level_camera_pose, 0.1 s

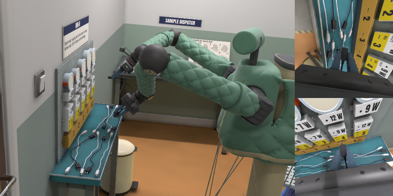R -145 544 1896, -71 70 4, 6 0 100, 17. L -105 718 1763, -71 70 8, -67 -71 22, 17. Base. Camera 1591, 3 33 94, 100 -8 0
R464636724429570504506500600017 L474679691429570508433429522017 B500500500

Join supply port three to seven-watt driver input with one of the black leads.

R463644725429571504506500600008 L470681687428569506445438555000
